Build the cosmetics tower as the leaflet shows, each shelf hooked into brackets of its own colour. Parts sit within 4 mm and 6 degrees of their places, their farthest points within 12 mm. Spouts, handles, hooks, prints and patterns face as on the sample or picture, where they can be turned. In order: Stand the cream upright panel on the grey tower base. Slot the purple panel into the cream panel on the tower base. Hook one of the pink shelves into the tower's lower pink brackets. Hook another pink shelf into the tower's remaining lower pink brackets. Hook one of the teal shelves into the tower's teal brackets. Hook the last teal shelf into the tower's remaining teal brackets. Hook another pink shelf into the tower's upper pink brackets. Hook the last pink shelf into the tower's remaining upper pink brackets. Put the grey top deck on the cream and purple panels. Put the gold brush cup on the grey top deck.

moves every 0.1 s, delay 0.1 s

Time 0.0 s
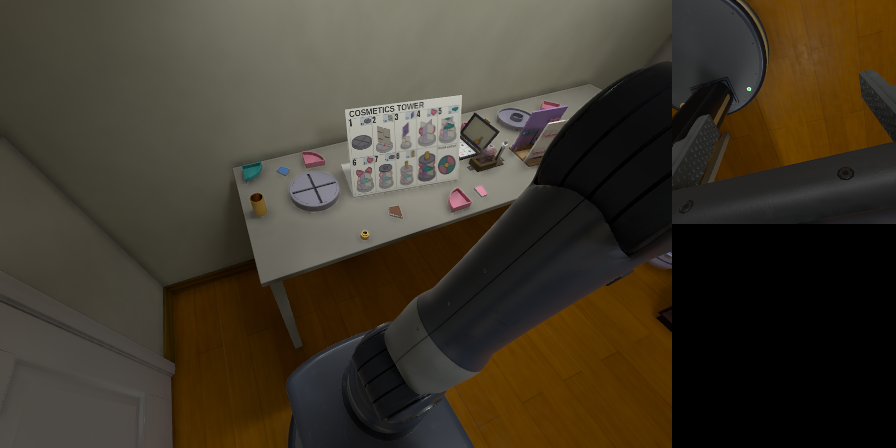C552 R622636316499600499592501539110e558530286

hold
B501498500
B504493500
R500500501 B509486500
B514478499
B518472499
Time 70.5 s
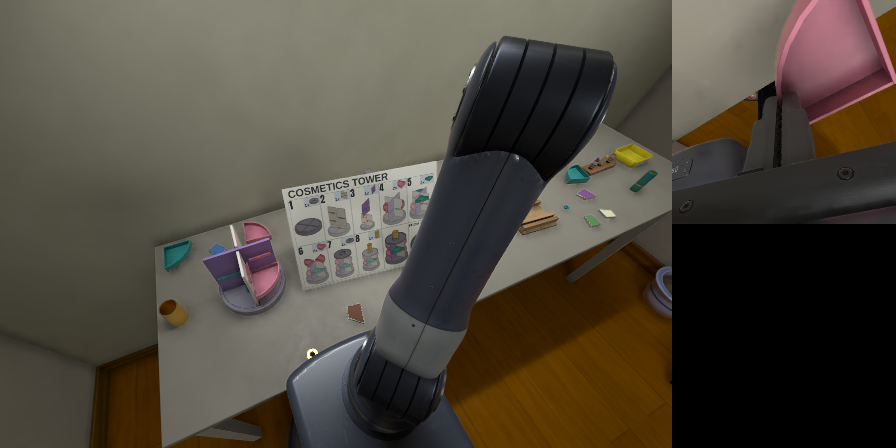C552 R565655331503596472600500509002e542529300

R467480517
R457487516
R449489512500500500500
R446489509
R445489507
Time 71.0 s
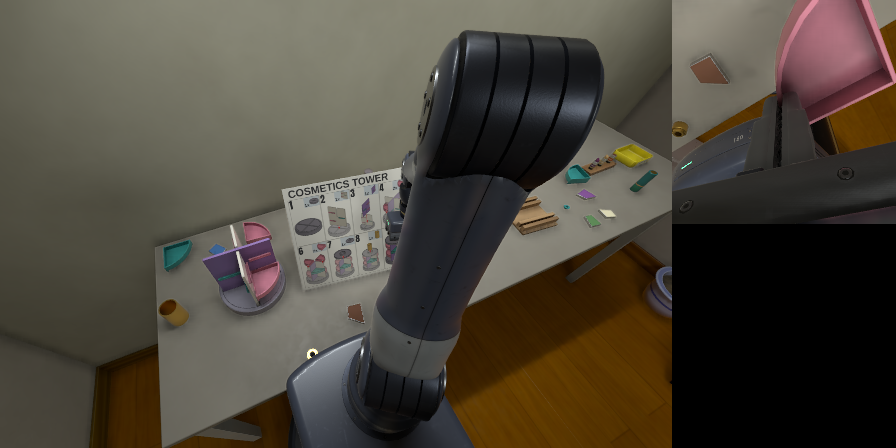C552 R546646338503596471600500509002e534528297

R445489505
R445489504
R444489504500501501500
R445489504
R445489503
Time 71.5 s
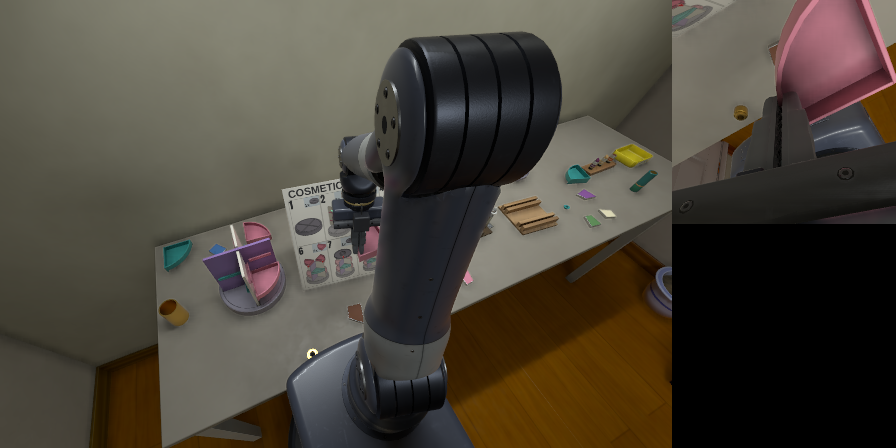C552 R513639341503596472600499508002e525527294

R444489502
R443489502
R445489503
R446489503
R445488503
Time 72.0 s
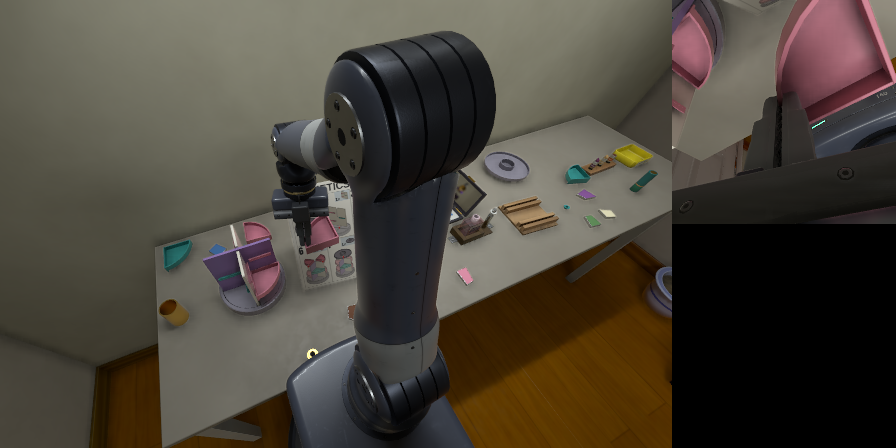C552 R483633342503596472600499508002e515529298

R444489502
R445489502
R444488503
R446489503500501501500
R445492503
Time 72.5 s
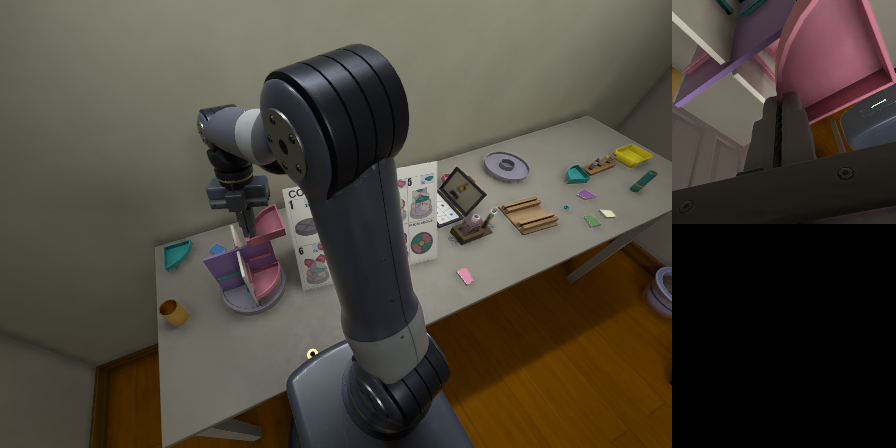C552 R453627343503596472600499508002e502534303

R446496502
R448506502
R454518501
R466533501
R478545500
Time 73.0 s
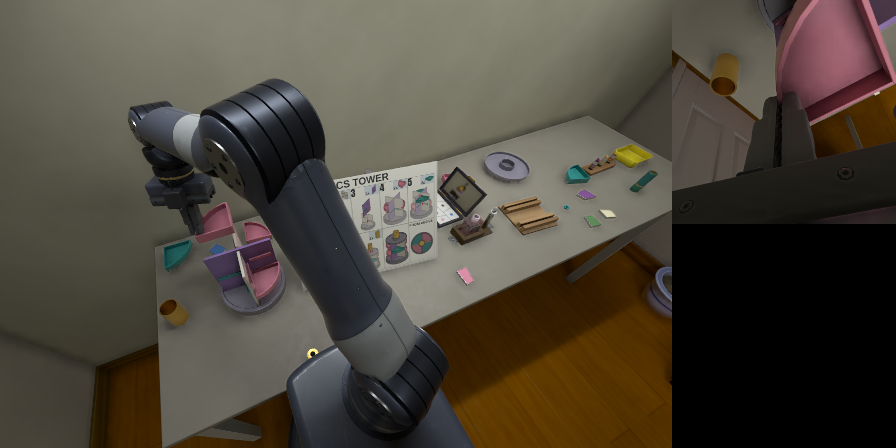C552 R427629344503596472600499507002e488543309

R491552500500501500500
R500553499
R504547499
R505539498
R504527499
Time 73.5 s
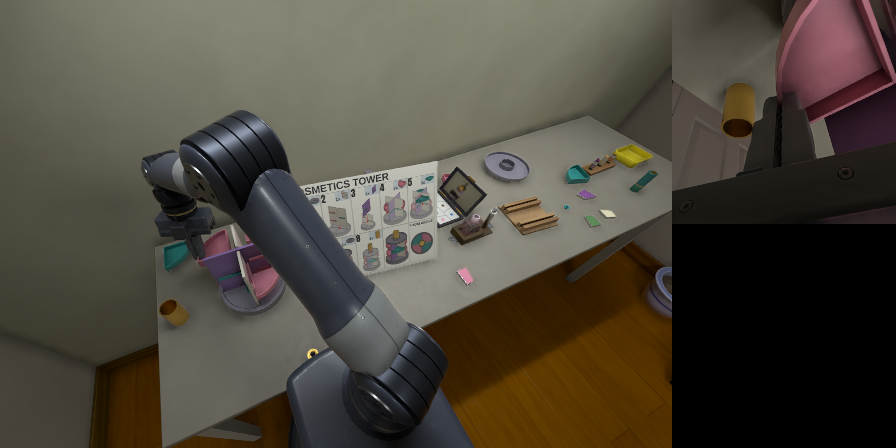C552 R422658343503596471600499507002e477556316

R504518499
R503508499
R502502499
hold
hold
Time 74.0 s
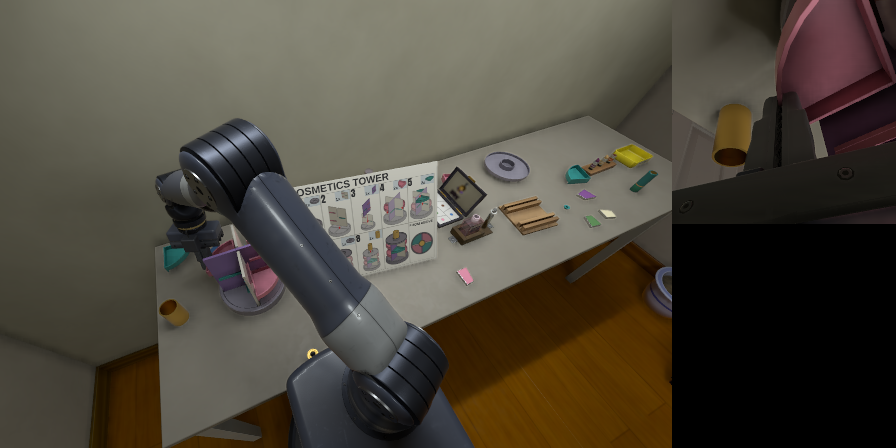C552 R423665343503596472600499506002e475558317

hold
hold
R502498500
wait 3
R505502498
R508506496500499500500
R510508495499499501500
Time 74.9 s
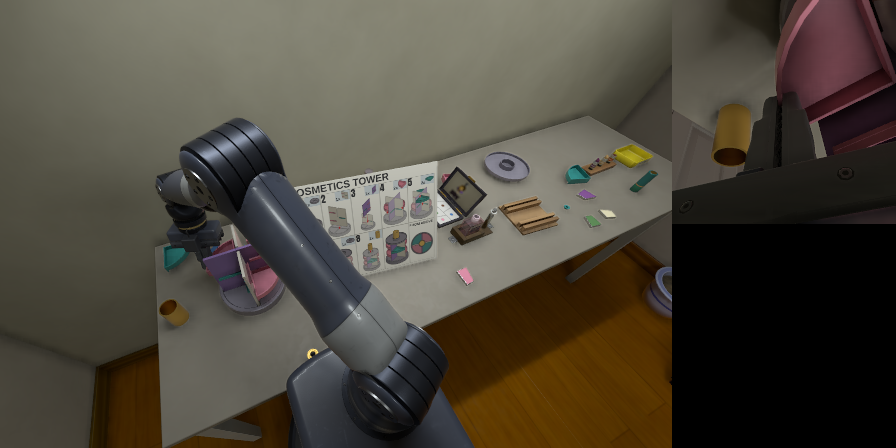C552 R424666343503596472600499507002e476557317

R510509495
R507509498
R505509499
R503507499
R502505499
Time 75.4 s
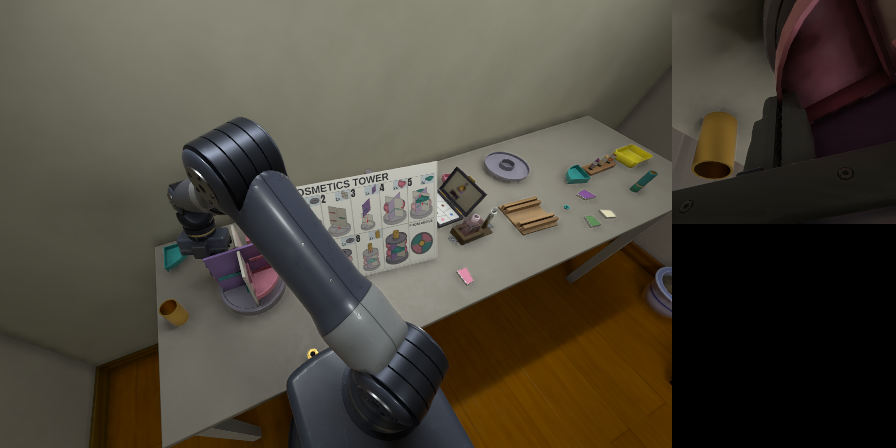C552 R427671341502596471600500507002e476558318

hold
R501500500
hold
hold
R501500500500500500510
hold
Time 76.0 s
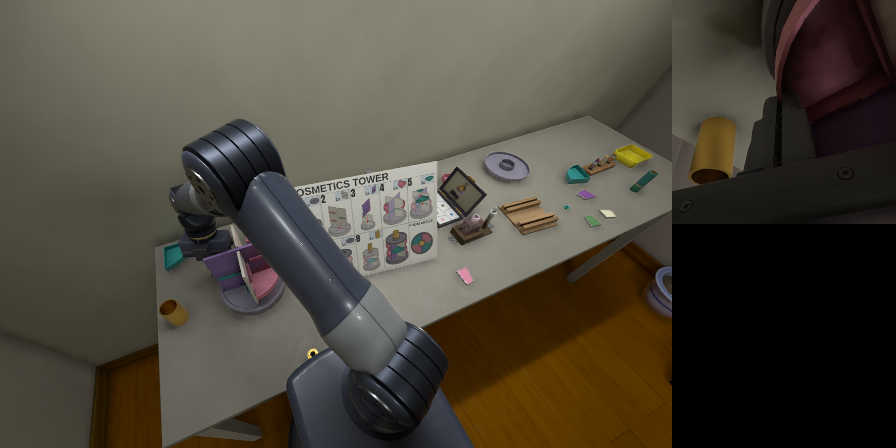C552 R427672341503596471600499507002e475558318

hold
R501499499
hold
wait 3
R501496500
R501491500
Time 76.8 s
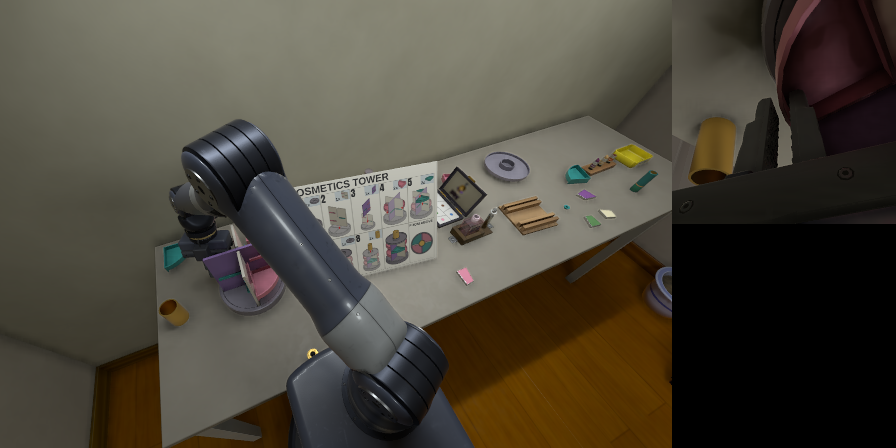C552 R427672341503596471600499507012e475558318

R499484501
R496478502
R489475504
R482476507
R474481511500501500500
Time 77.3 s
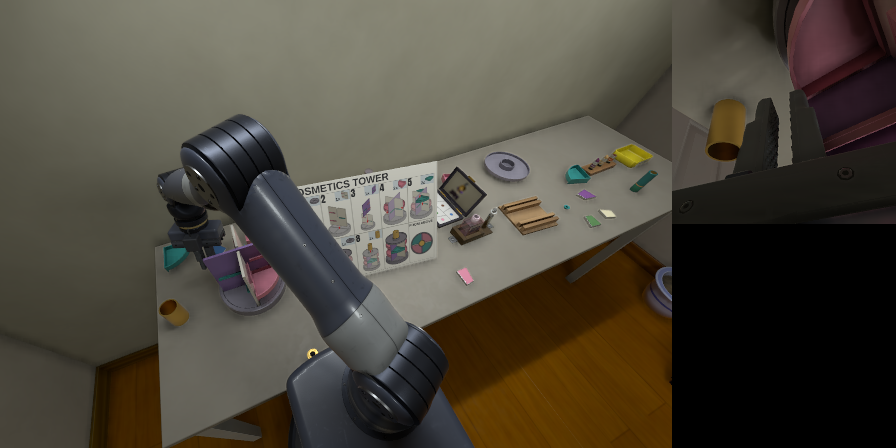C552 R422661343503596471600499507012e476556316

R468489515501503499500
R465497518504506499503
R464502520506510498500
R467506521507513498500
R471509519508514498500
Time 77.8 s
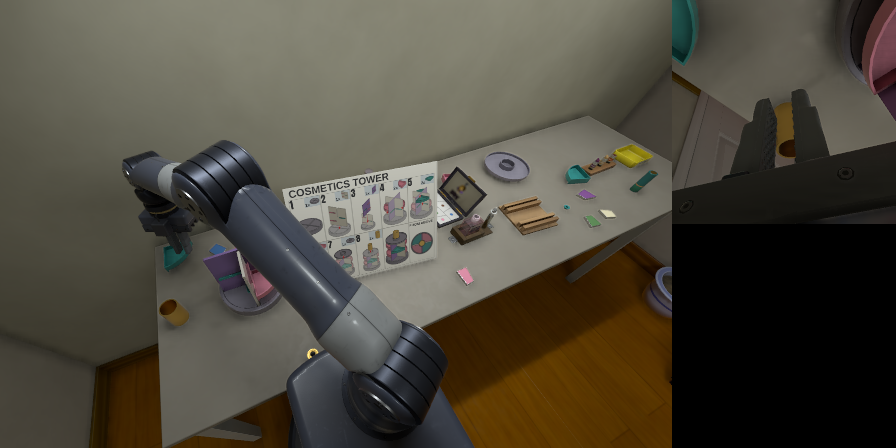C552 R405659352503597477600496496015e469567319

R474512518509515498500
R478515515508515499500
R482519513508514500500
R487521510508513500500
R491523507506512500500
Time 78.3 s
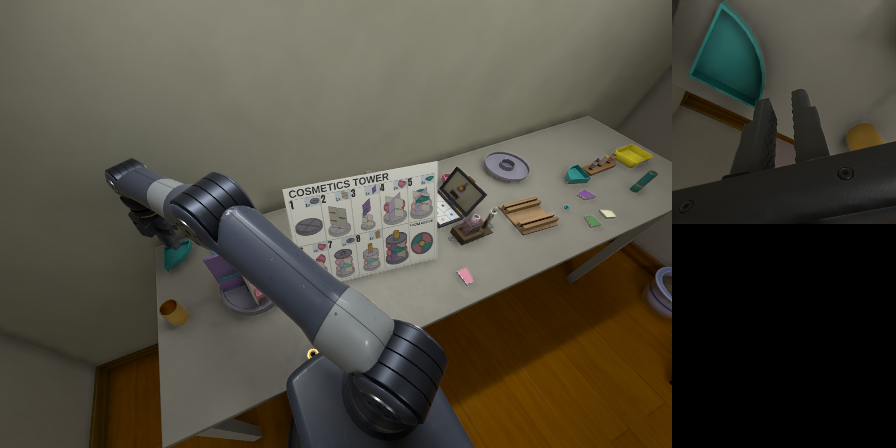C552 R392669361501600492594496467015e459584321

R494524506506511500500
R497521504505508500500
R499515501503505501500
R501508500502503501500
hold
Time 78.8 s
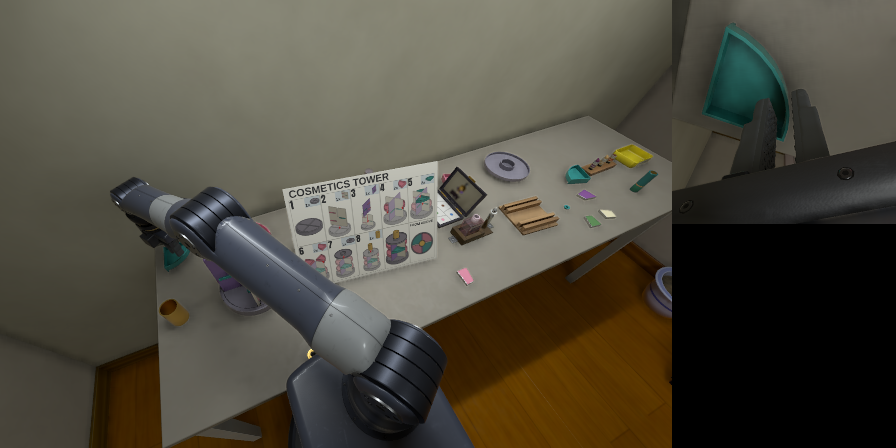C552 R390680363501600499589499454015e457589320

R501500499
R501499500500500500500
hold
hold
R501504499
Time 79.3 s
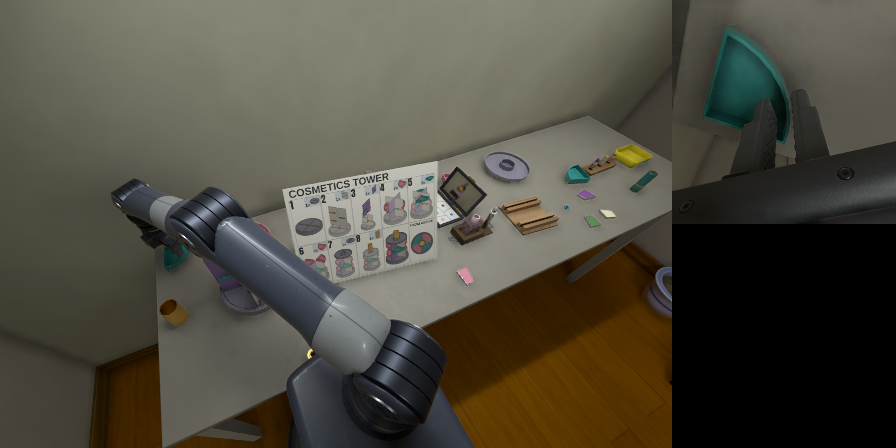C552 R390680363501600500589499453015e457589320

R501509499
R501514499
R501515499
R501512499
R501508500
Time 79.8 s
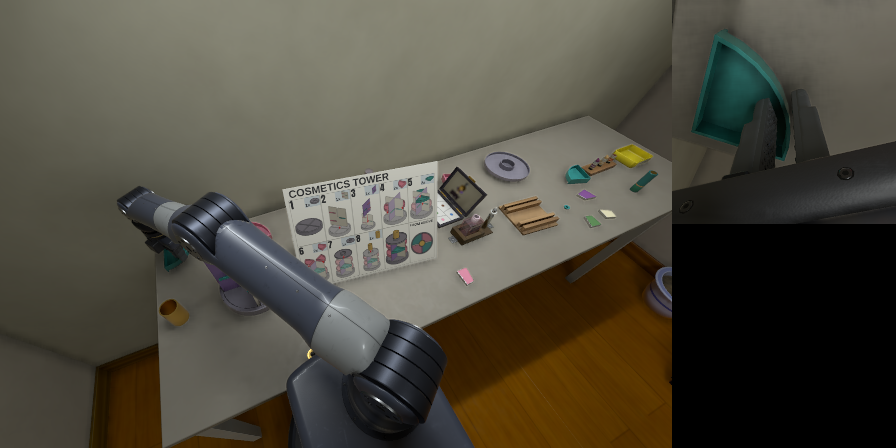C552 R390686362501600499589499453015e456593321

R501504500
hold
hold
R501498499500500500485
hold
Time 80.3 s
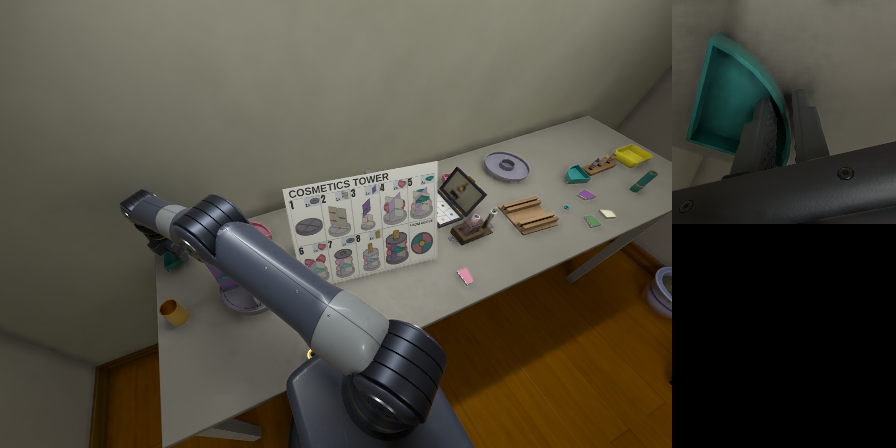C552 R390688362501600499589499453012e456594321

hold
R501499500
hold
hold
R501493500
R501486500
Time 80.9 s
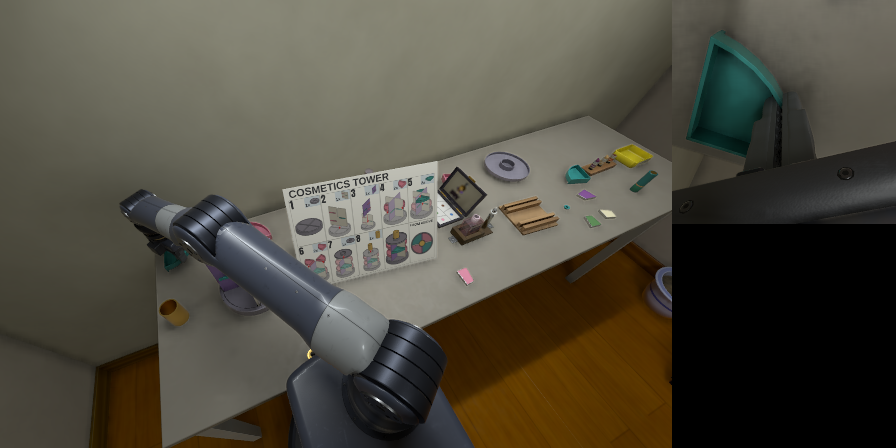C552 R390688362501600499589499454002e456594321

R502478499500496500500
R503472499500492500500
R507463499500486500500
R511457500500482500500
R518453501500479500500
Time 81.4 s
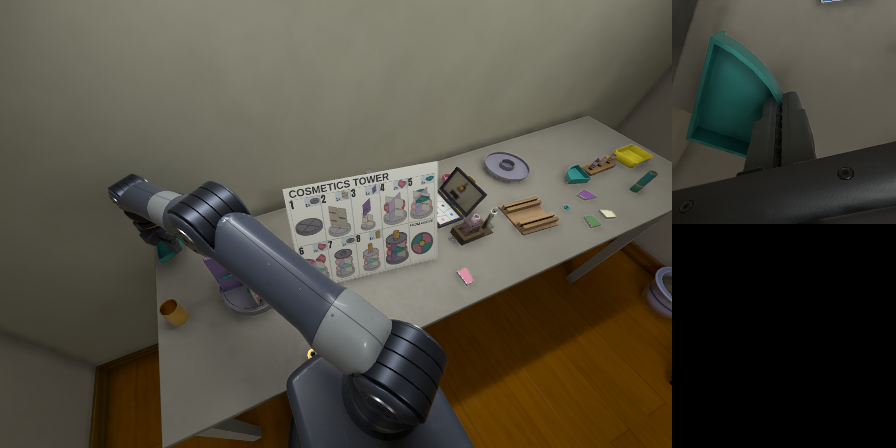C552 R392673363501600500595499468002e458586320

R525457501500477500500
R532460502500476500500
R536465502500477500500
R540470502500477500500
R543473502500477500500
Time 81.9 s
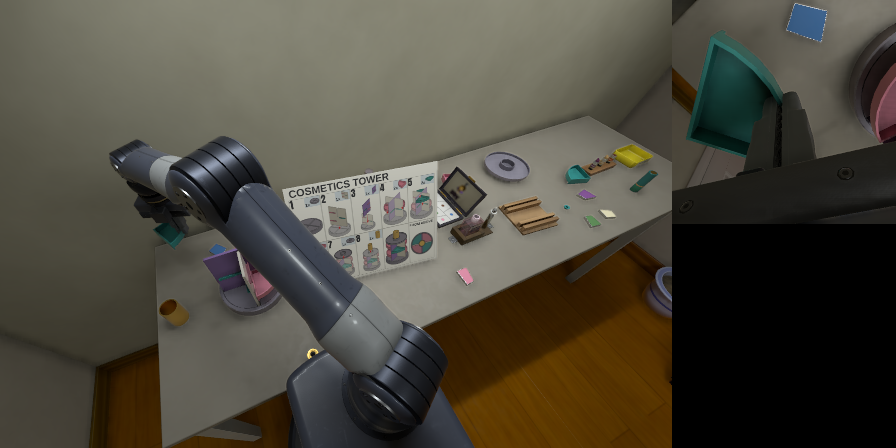C552 R409651364500600500599500515002e473560317

R544474502500477499500
R544474503500478499500
R544475503500478500500
R544474502500477500500
R544474502500477499500
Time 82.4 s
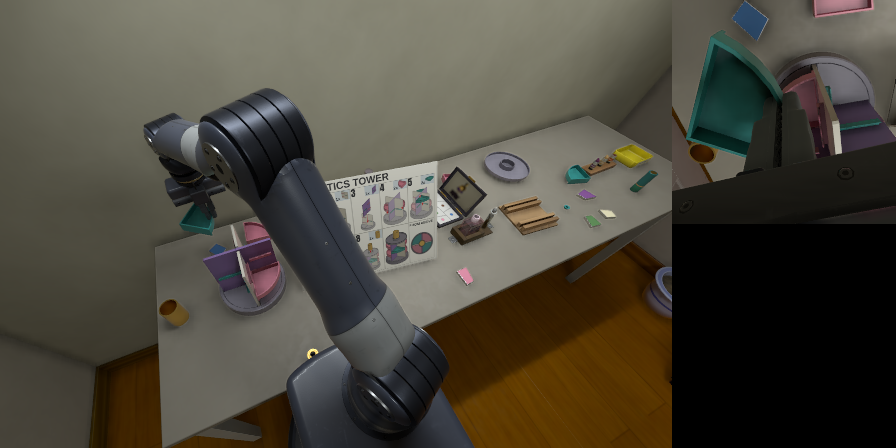C552 R432637366500600500584500554002e489544312

R544476503500477499500
R544482502500477500500
R542491501500478500500
R535506500500481500500
R527521499500485499500
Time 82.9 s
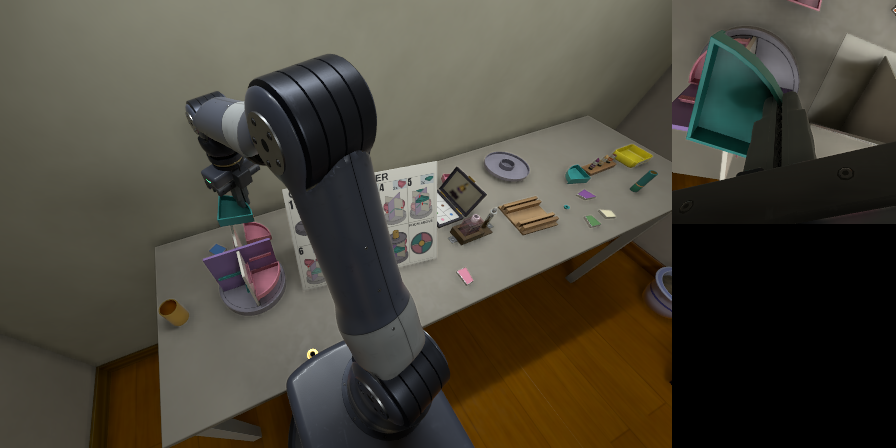C552 R454631367500600500556500583002e503535307

R517536497500490499500
R509545496500494500500
R504543496
R501537496
R499525497
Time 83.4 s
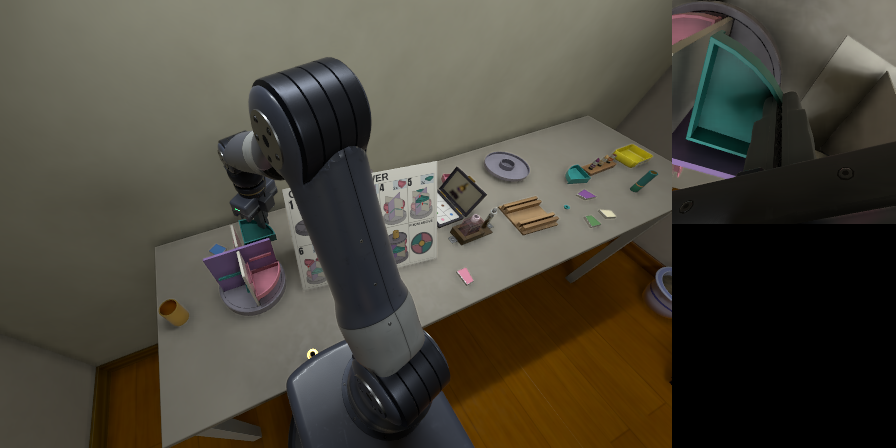C552 R458652365501600500547500588002e499539313

R499516497
R500507498
hold
hold
hold
R499503496
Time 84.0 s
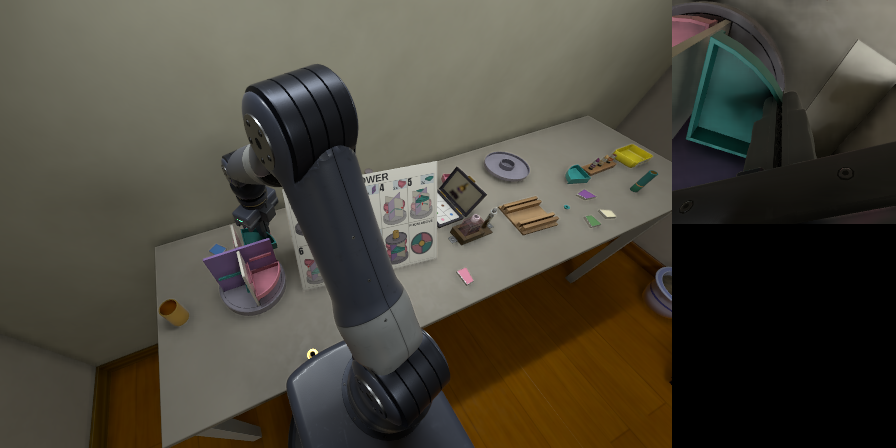C552 R458657364501600500547500588002e498541314

R498506492499499500500
R498509492
R499509495
R500509497
R500507499
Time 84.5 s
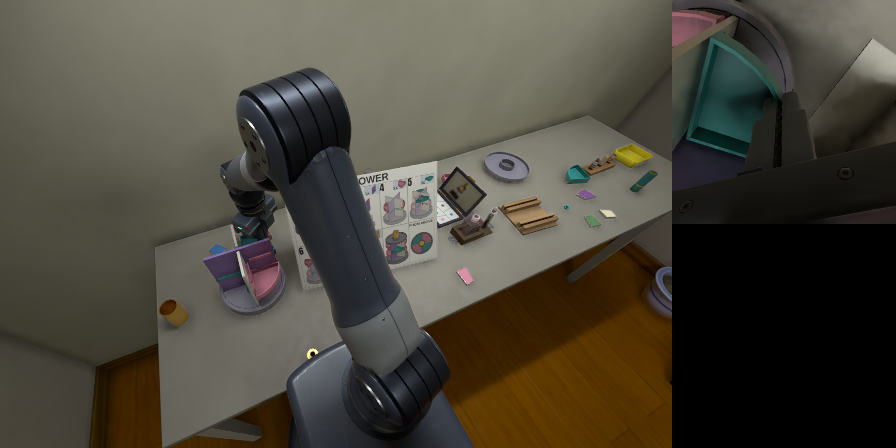C552 R457661361501600499546501589002e496542315

hold
R501501500
hold
hold
R501500499501500500510
hold
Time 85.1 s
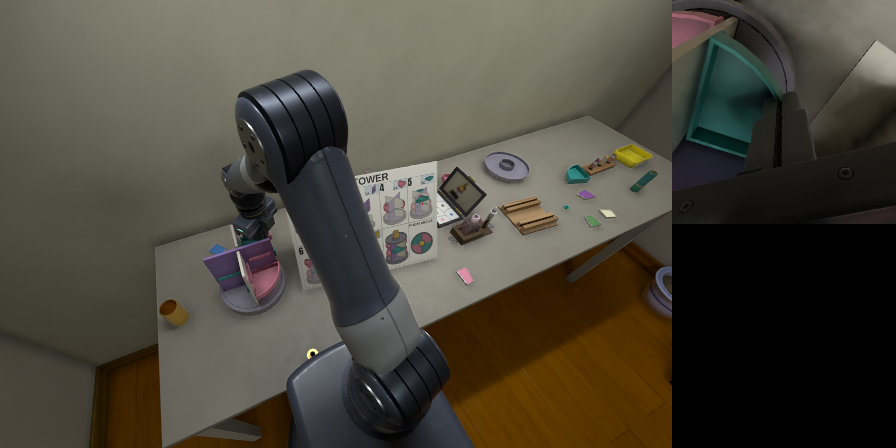C552 R457662362501600499546501589003e495543316

R501499500500500500500
R501499500
hold
hold
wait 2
R501496500
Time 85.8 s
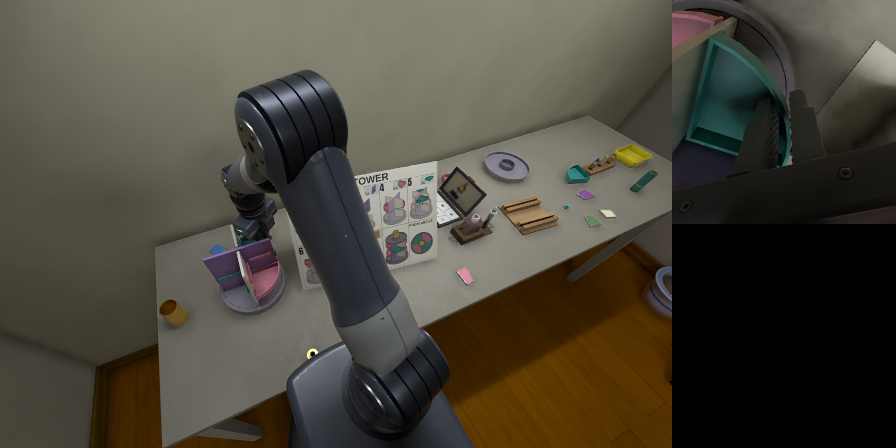C552 R457663362501600499546501589012e495543316

R501490499
R501480500
R501469501
R503459502
R504451502
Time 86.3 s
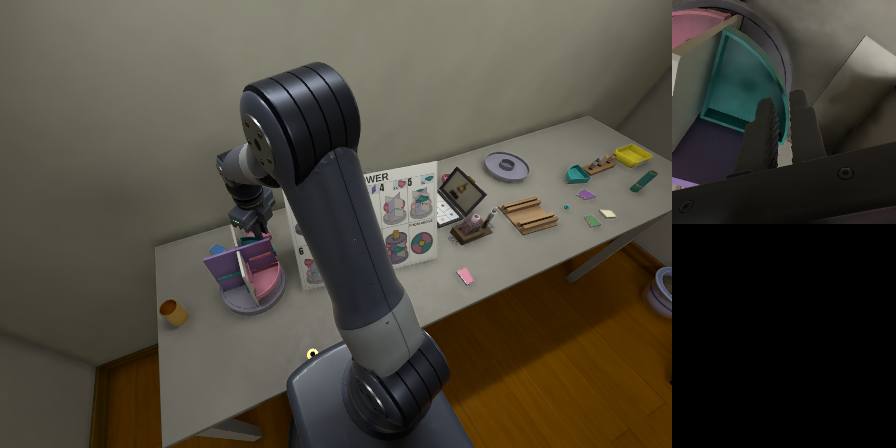C552 R457650362501600499546500589012e500538311

R507447503500501500500
R511449503500503500500
R519454503500505500503
R529462503500507500500
R538472503500510500500
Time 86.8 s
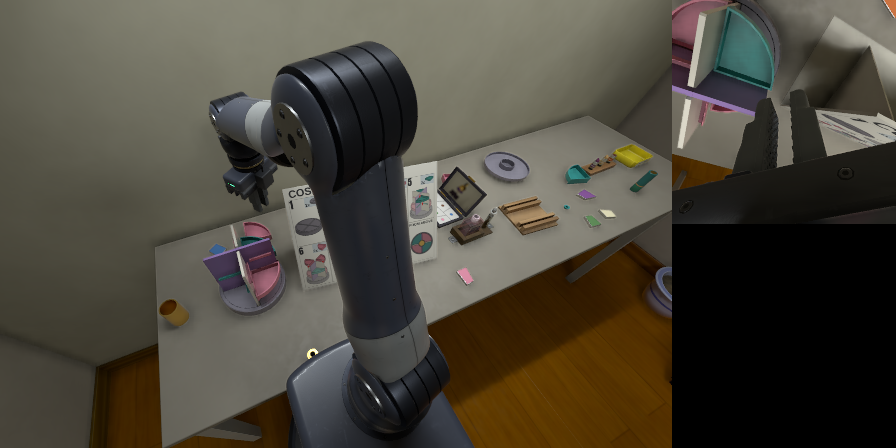C552 R463626364500600499551500586015e508532303

R543486502500512499500
R547496502500514499500
R548503502500514500500
R549505502500514500500
R549506502500514500500
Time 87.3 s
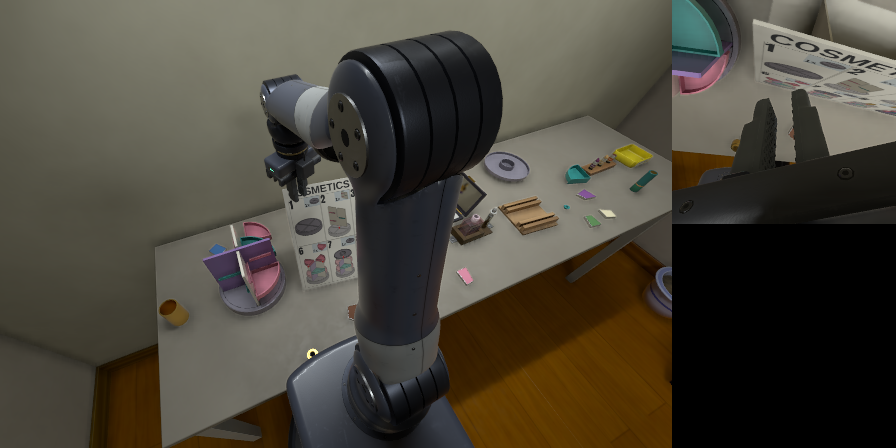C552 R487621366500600499570500572015e519528296

R548506502500514499500
R548506501500514499500
R549506501500514499500
R548505502500514500500
R547506502500514500500
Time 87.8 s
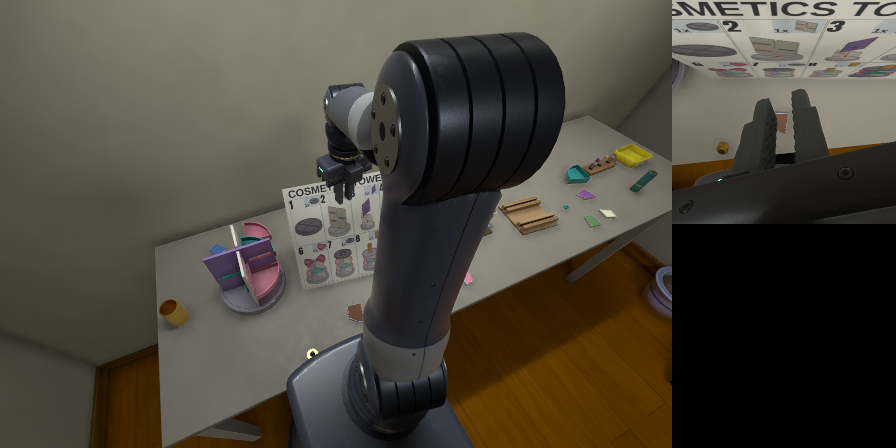C552 R513625367500600499586500551015e526526292

R548506502500514499500
R547506502500513499500
R541505501500511499500
R532504501500509499500
R522502501500507500500
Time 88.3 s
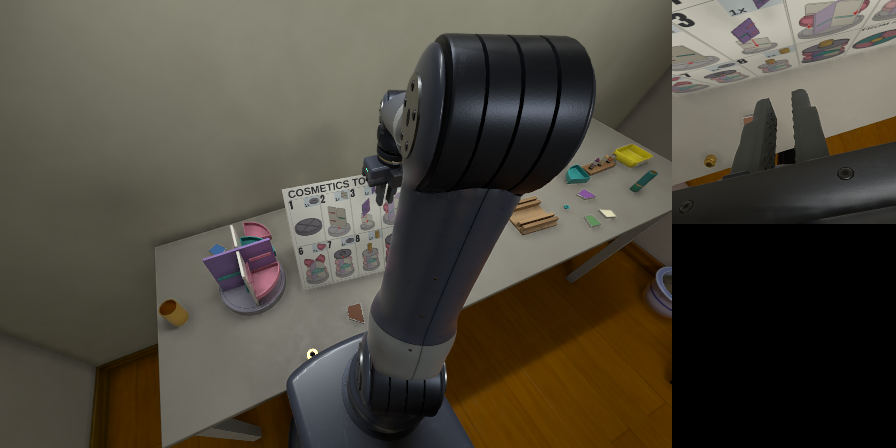C552 R538628368500600499596500528015e532527294

R512501500
hold
R501500500500500499500
hold
hold
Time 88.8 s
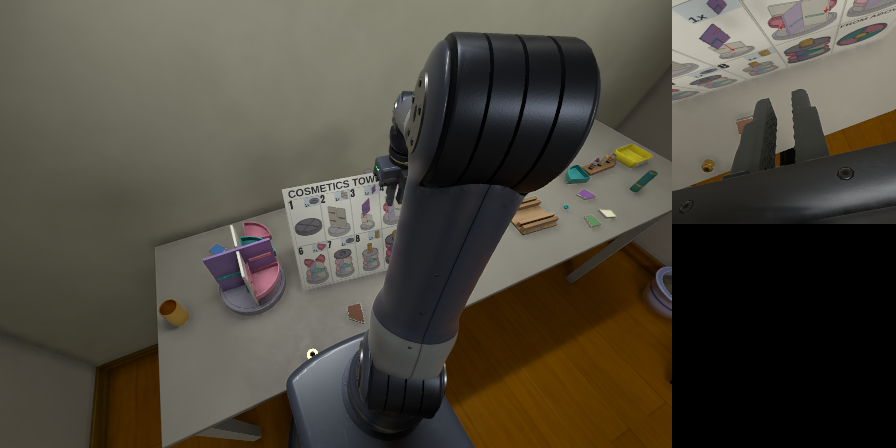C552 R542628368500600499597500524015e533527295

hold
hold
R499500500
hold
hold
R500500499
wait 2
B500496500
B500489500
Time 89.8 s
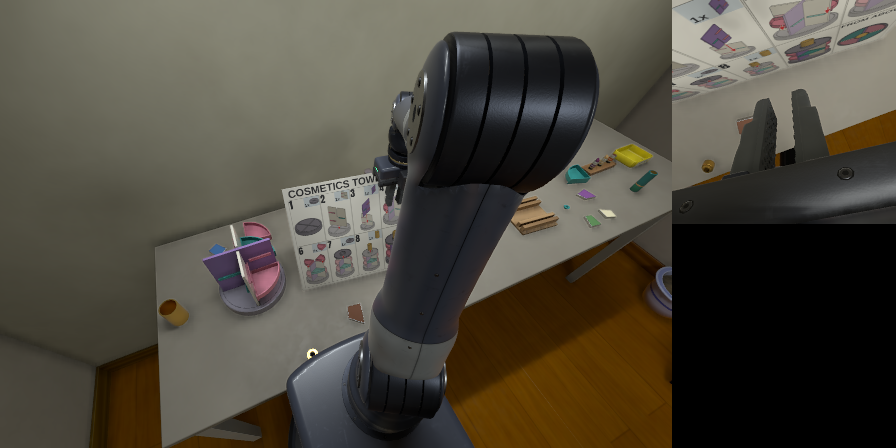C552 R541628368500600499597500525015e533527295

B500480500
B500472500
B500464500
B500457500
B500451501
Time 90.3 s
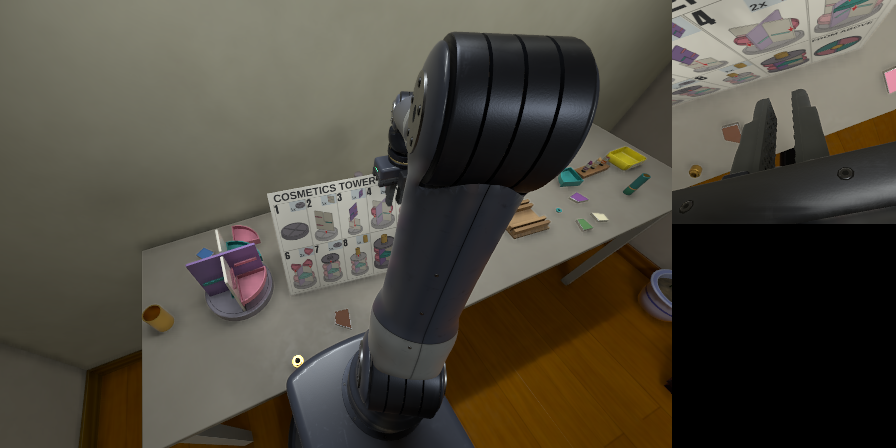C552 R541628368501600499597500525015e535527296

B500446501
B499441500
B499436500
R501500500 B500432500
B500430501
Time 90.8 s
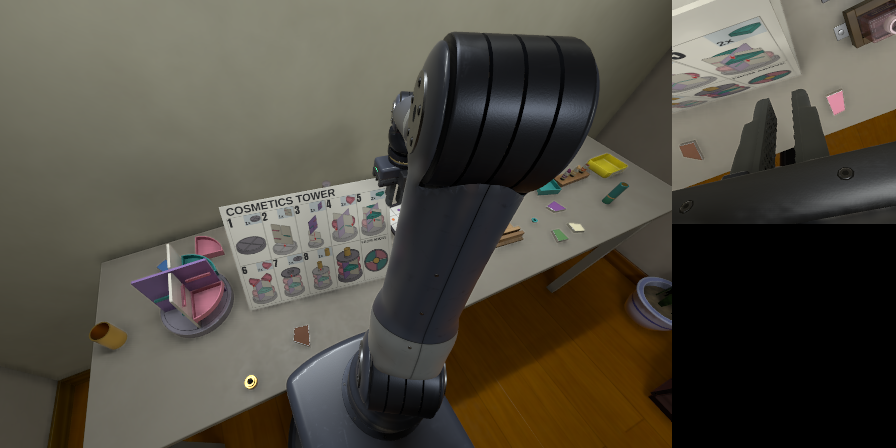C552 R541628368500600499597500525015e536527297

B500429501
B500429500
B500428500
B499430500
B499433500
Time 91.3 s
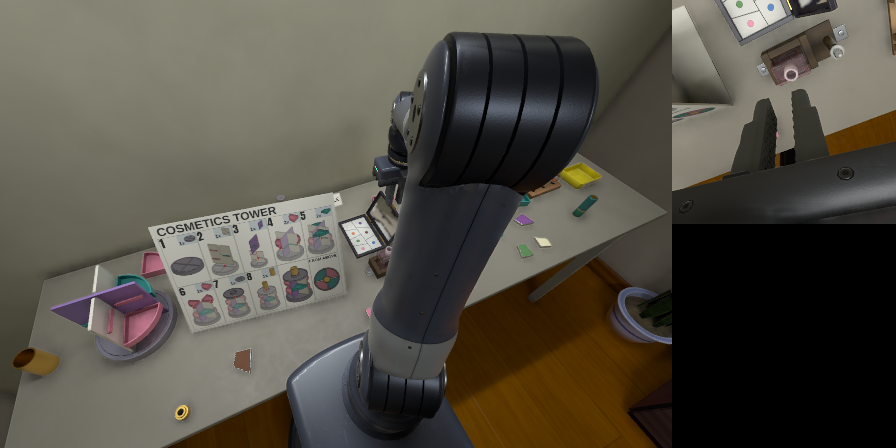C552 R541628368500600499597500525015e536527296

B500438500
B500442501
B500446501
B500452500
B500459500
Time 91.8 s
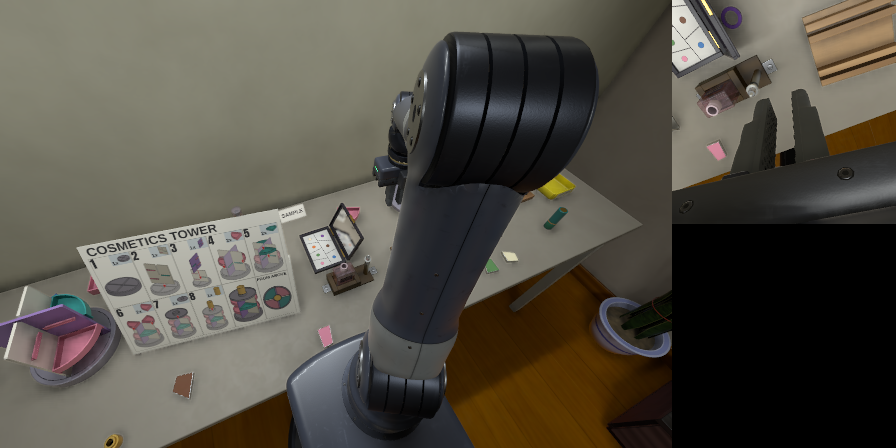C552 R541628368500600499597500525015e534527296

B500467500
B500474500
B500482500
B500490500
hold
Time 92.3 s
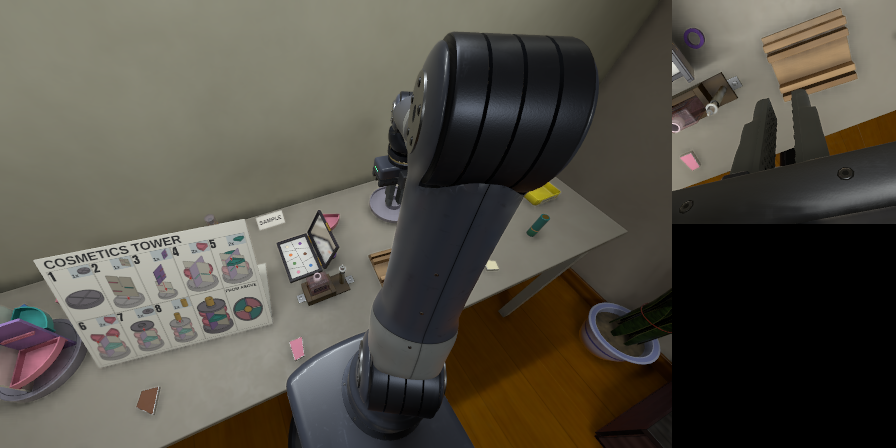C552 R541629368500600499597500525015e532527295

hold
hold
hold
hold
R505502502500501500500
R510506506500503500500
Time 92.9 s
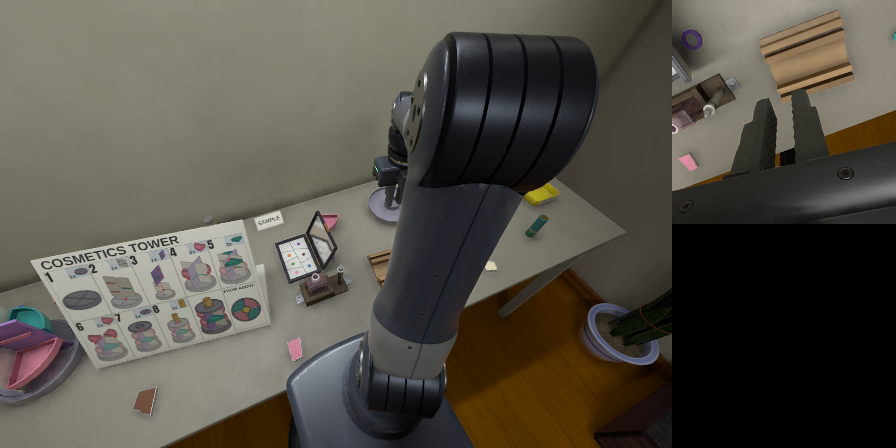C552 R541629368500600499597500524015e533527295

R519511511500506500500
R527516516500509500500
R535520520500511500500
R538522523500513500500
R538522523500513500500
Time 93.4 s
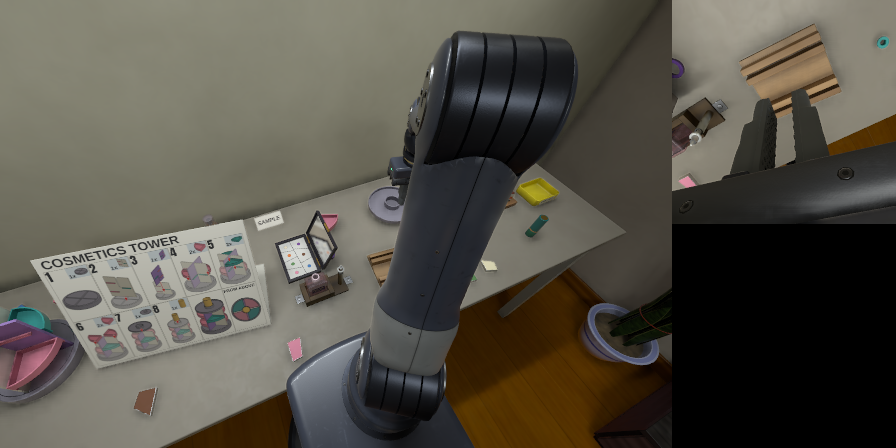C552 R553636375500600498599500512015e537531305

R539523523500513500500
R539522522501512499500
R539523522501512499500
R538522523501512499500
R538522523500513500500
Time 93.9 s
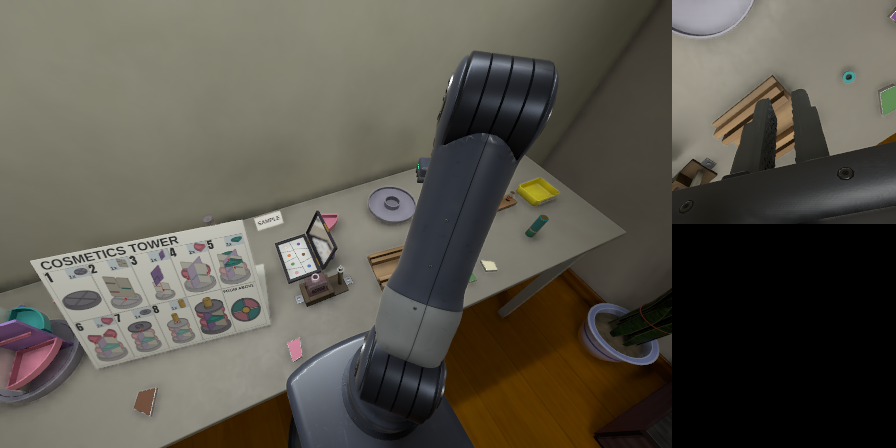C552 R574648387500600499599500488015e549541322

R539522523500513500500
R539522522501512500500
R538523522501512499500
R537523522500512499500
R535525521500513500500
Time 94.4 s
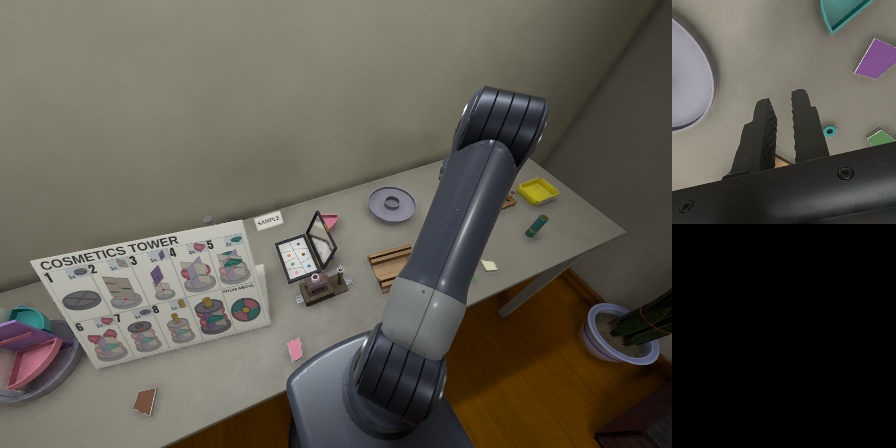C552 R594661400499600499594500465015e562557335

R532526519501512500500
R526527515501510499500
R519526511500509499500
R512522506500507500500
R505514502501504500500
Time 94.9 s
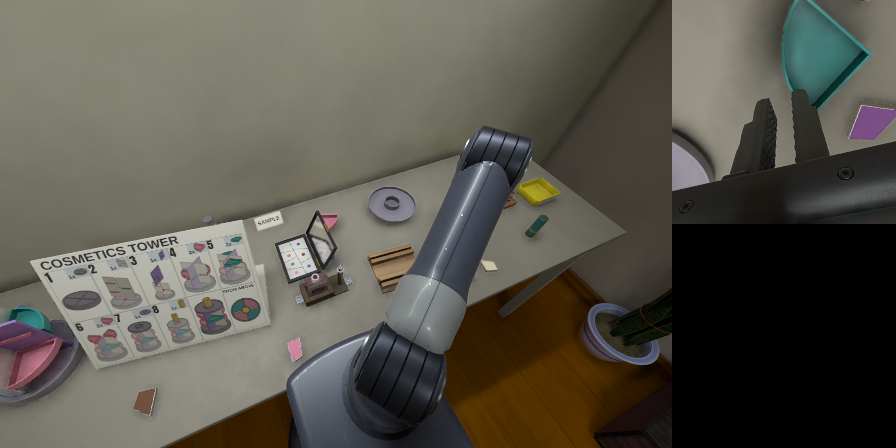C552 R611677409499600498584500445015e573581345

R501506500
hold
hold
hold
hold
